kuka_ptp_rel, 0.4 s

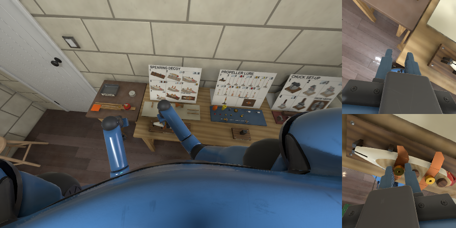R joints -27 11 95 0 -105 10, 453 -22 94, 0 0 -100, 30 -95 0, 24. L joints 6 -9 124 0 -91 0, 456 254 158, 42 4 -91, 10 -99 0, 28. Torso joints 775. Camera 95 -10 863, 48 -7 -87, -15 -99 0

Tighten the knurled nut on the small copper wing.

R: PTP_REL {A1 -0.01, A2 -0.18, A3 0.24, A4 -0.03, A5 0.24, A6 -51.13}
